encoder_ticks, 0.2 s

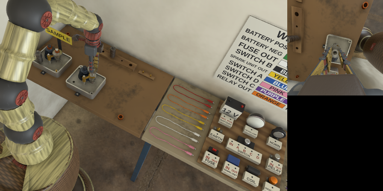R joints -6 -1 33 103 0 45 77, 506 57 156, 0 1 -100, -94 -34 -1, 25. Torso joints 172. Base. Camera -192 -467 1169, 56 18 -81, 50 -85 16
1974,2036,2421,3216,2053,2560,2919,25,172,0,0,2048

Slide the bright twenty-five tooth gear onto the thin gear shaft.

1969,2043,2428,3216,2044,2548,2924,0,172,0,0,2048
